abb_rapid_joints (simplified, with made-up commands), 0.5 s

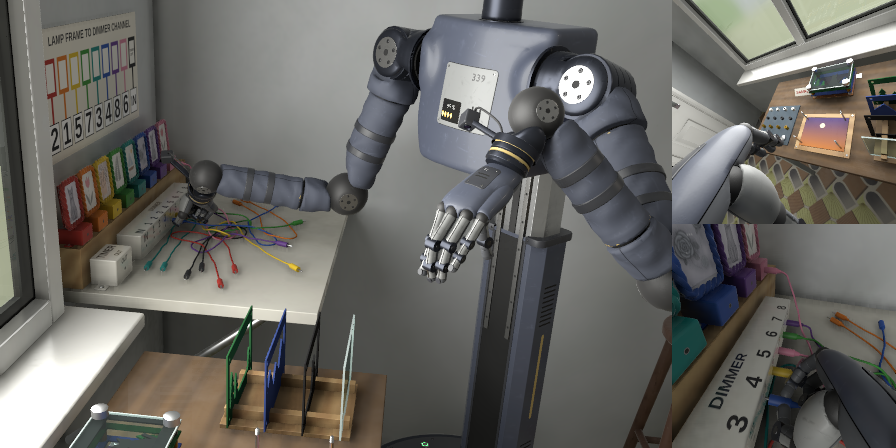R joints 8 13 31 86 -38 -86 118, 384 -628 16, 33 -40 -85, -78 -63 0, 0, tips 16 35 106, 18 56 108, 7 45 63, -11 43 56, -22 42 51. L joints 17 45 2 139 45 -107 33, 422 293 260, 0 0 -100, -100 0 0, 96, tips 15 12 123, 21 -106 124, 4 -106 125, -13 -107 122, -28 -104 102. Torso joints 754. Base. Camera 1149 934 646, -59 -74 -34, -79 61 5
T_ROB_R: MoveAbsJ [8.2,13.2,31.1,85.9,-38.0,-85.8,117.8], v10, fine, tool0;
T_ROB_R: g_MoveTo 0.1;
T_ROB_R: Set_thumb [16.4,35.2,106.1];
T_ROB_R: Set_index [18.5,55.9,108.4];
T_ROB_R: Set_middle [6.8,44.6,63.2];
T_ROB_R: Set_ring [-10.5,42.9,55.9];
T_ROB_R: Set_little [-22.0,42.1,51.1];
T_ROB_L: MoveAbsJ [17.0,44.6,1.9,139.2,44.6,-107.3,32.8], v10, fine, tool0;
T_ROB_L: g_MoveTo 96.0;
T_ROB_L: Set_thumb [15.1,12.0,123.1];
T_ROB_L: Set_index [21.1,-105.7,124.2];
T_ROB_L: Set_middle [4.0,-106.2,125.3];
T_ROB_L: Set_ring [-12.5,-106.9,121.5];
T_ROB_L: Set_little [-28.1,-104.4,102.2];
Set_torso [754.2];
Set_base [0.0,0.0,0.0];

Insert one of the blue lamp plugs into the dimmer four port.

T_ROB_R: MoveAbsJ [12.1,14.4,31.0,80.6,-39.5,-86.3,120.0], v50, fine, tool0;
T_ROB_R: Set_thumb [20.2,52.7,96.1];
T_ROB_R: Set_index [22.7,39.8,96.9];
T_ROB_R: Set_middle [6.8,44.4,62.8];
T_ROB_R: Set_ring [-10.3,42.8,55.9];
T_ROB_R: Set_little [-21.5,42.0,51.1];
T_ROB_L: MoveAbsJ [17.6,44.5,1.1,139.0,44.4,-107.5,33.0], v10, fine, tool0;
